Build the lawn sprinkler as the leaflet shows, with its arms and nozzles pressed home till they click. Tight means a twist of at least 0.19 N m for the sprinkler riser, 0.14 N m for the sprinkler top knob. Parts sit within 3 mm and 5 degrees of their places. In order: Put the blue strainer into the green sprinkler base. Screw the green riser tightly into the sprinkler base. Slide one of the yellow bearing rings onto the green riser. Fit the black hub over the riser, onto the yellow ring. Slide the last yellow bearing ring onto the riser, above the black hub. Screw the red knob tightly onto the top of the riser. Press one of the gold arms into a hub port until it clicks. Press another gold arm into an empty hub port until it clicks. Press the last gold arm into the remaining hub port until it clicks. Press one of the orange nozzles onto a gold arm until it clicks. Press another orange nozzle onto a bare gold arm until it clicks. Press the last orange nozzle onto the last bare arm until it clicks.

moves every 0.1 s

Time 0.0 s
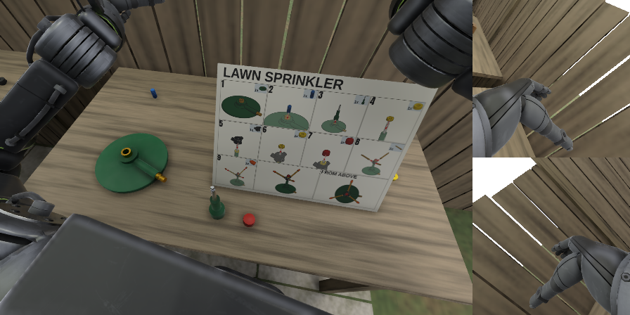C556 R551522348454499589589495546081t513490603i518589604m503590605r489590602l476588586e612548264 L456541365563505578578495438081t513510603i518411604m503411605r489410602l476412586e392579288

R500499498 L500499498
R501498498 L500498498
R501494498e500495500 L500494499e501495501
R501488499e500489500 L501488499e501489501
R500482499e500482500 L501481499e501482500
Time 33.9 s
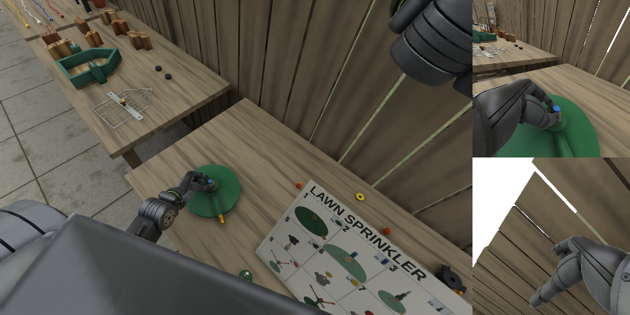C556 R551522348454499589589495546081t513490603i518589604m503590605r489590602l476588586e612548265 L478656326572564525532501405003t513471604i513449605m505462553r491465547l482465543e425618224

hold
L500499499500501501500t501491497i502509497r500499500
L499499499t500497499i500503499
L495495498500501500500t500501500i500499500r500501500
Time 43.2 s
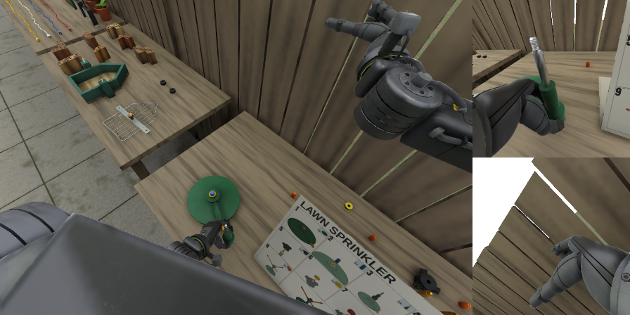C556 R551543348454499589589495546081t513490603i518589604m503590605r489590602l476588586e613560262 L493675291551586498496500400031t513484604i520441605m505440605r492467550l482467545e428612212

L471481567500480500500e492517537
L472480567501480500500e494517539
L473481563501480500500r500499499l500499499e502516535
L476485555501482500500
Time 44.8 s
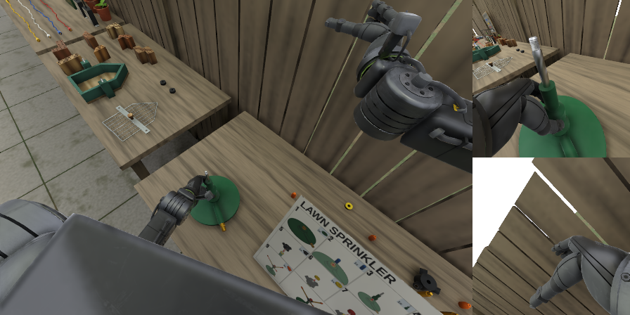C556 R551543348454499589589495546081t513490603i518589604m503590605r489590602l476588586e613560262 L478670326548586513531497405031t513484604i520441605m505440605r491465547l482465543e429622232

L500511500
L500512499
L500513499e499500505
L500510499e497500505
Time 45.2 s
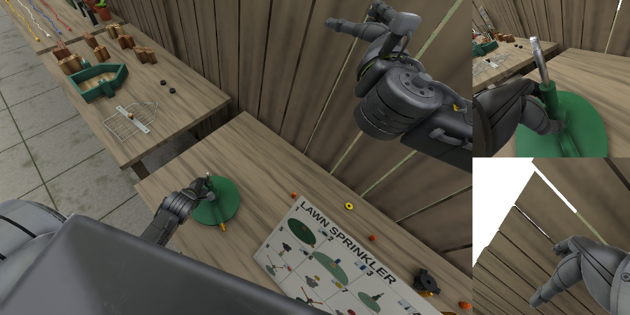C556 R551543348454499589589495546081t513490603i518589604m503590605r489590602l476588586e613560262 L479675326548587511531495405031t513484604i520441605m505440605r491465547l482465543e430622233

Le497500504
hold
hold
hold
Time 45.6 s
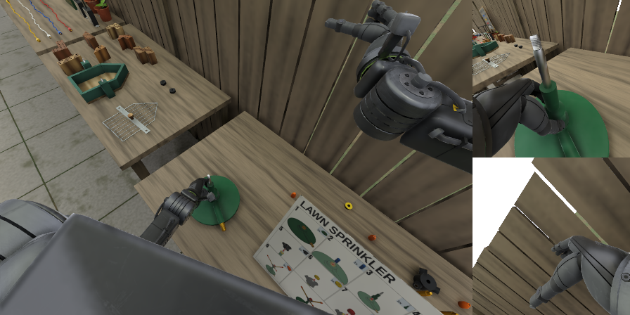C556 R551543348454499589589495546081t513490603i518589604m503590605r489590602l476588586e613560263 L478676327548587512531496405031t514485604i520442605m505441605r491465547l482465543e429622234

hold
hold
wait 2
L500495499
L499488498
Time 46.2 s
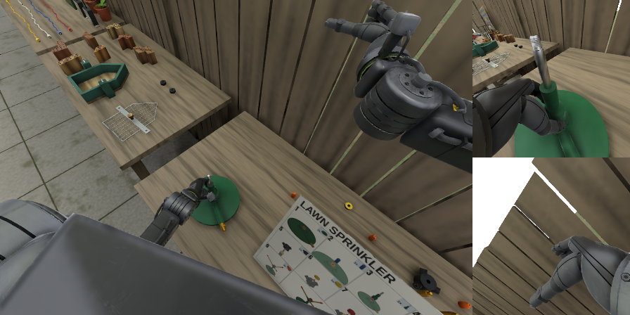C556 R551543348454499589589495546081t513490603i518589604m503590605r489590602l476588586e613560263 L478675327548587511531495405031t513485604i520442605m505441605r491465547l482465543e429622234

L500483499
L499483499
L500487499
L500491498
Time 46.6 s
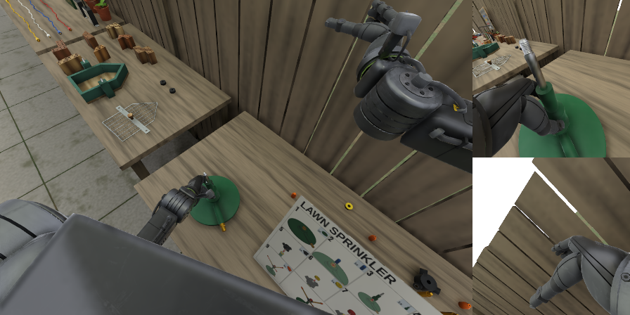C556 R551543348454499589589495546081t513490603i518589604m503590605r489590602l476588586e613560262 L478670326548587511531495405031t513484604i520441605m505440605r491465547l482465543e428622233

L500495499
hold
hold
hold
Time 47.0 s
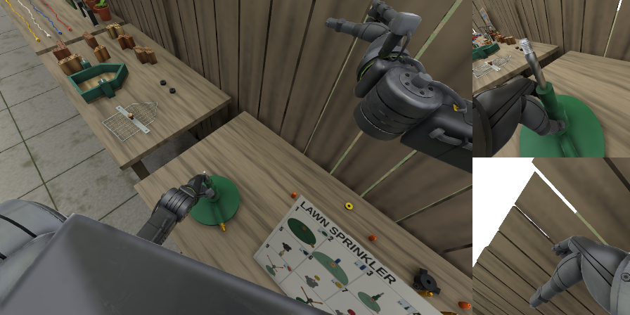C556 R551543348454499589589495546081t513490603i518589604m503590605r489590602l476588586e613560262 L479669326548587511531495405031t513484604i520441605m505440605r491465547l482465543e428622233

hold
L500503499497500503500
L500507500495500505500
L501510501
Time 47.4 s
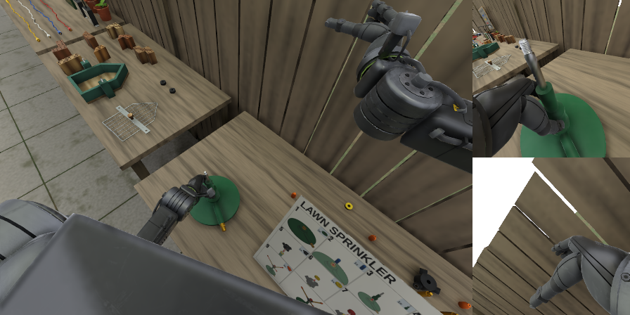C556 R551543348454499589589495546081t513490603i518589604m503590605r489590602l476588586e613560262 L479671326545589509531493405031t513484604i520441605m505440605r491465547l482465543e429622235

L500510500
L500512499499500501500
L500513499
L500510499
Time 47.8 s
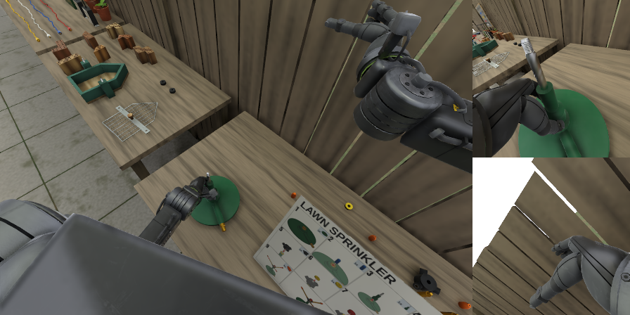C556 R551543348454499589589495546081t513490603i518589604m503590605r489590602l476588586e613560262 L479675327543590507531492405031t513484604i520441605m505440605r491465547l482465543e430623236

hold
hold
hold
hold
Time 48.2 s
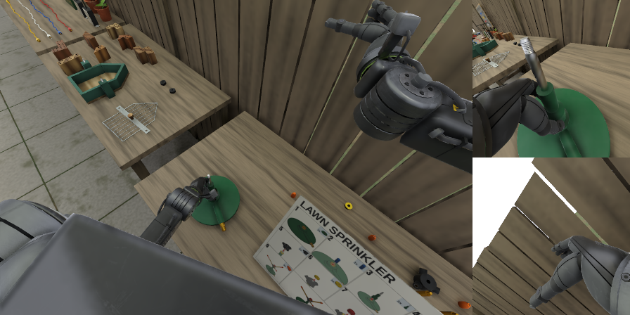C556 R551543348454499589589495546081t513490603i518589604m503590605r489590602l476588586e613560263 L479676327543590507531492405031t513485604i520442605m505441605r491465547l482465543e430623236

L499495499
L499488499t499482496m500508498r500499500
L499484499
L500483499
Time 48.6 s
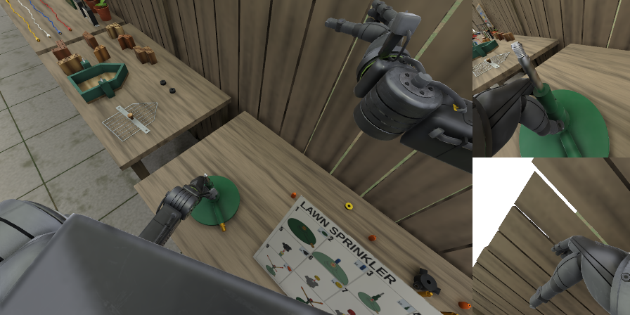C556 R551543348454499589589495546081t513490603i518589604m503590605r489590602l476588586e613560262 L479673327543590507531492405031t512484604i520442605m505440605r491464547l482465543e430623235

L500487498e496499502
L500491499e497499503
Lt502482496i500507498m499509497e498499502
hold
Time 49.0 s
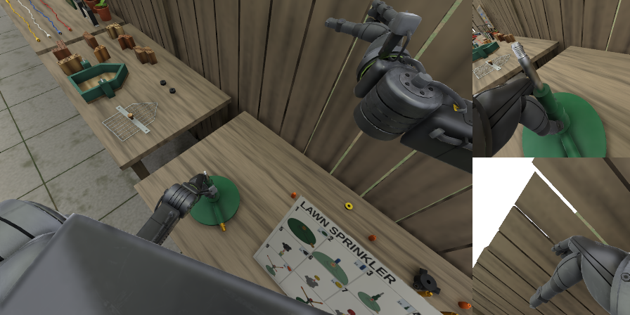C556 R551543348454499589589495546081t513490603i518589604m503590605r489590602l476588586e613560262 L479670327543590507531492405031t511484604i520442605m505440605r491464547l482465543e429622236

hold
hold
hold
L501503500
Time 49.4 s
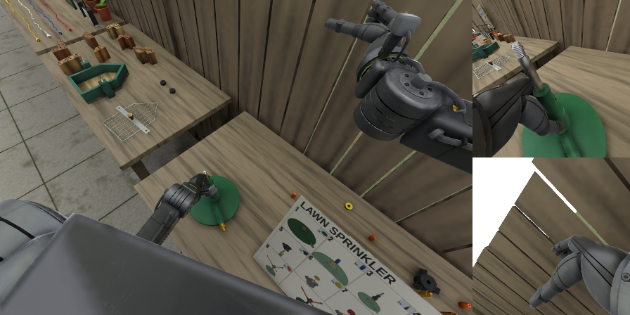C556 R551544348454499589589495546081t513490603i518589604m503590605r489590602l476588586e613560262 L479670327543590507531492405031t511484604i521442605m505440605r491464547l482465543e429622236

L503507501499500501500t503482496
L503509501
L501510500
L500512499
